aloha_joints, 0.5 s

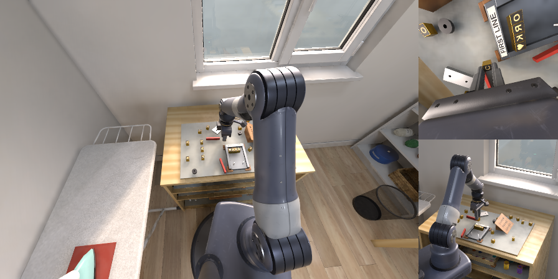R joints -26 49 82 0 49 101, 497 216 61, 0 0 -100, -96 -27 1, 19. Torso joints 509. Base. Head 15 55. Camera 11 173 724, 55 15 -82, 26 -97 0
[-0.458, 0.847, 1.438, 0.000, 0.862, 1.755, 0.17, 0.509, 0.000, 0.000, 0.000, 0.260, 0.958]

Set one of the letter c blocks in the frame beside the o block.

[-0.403, 0.770, 1.532, 0.003, 0.847, 0.752, 0.09, 0.509, 0.000, 0.000, 0.000, 0.260, 0.959]
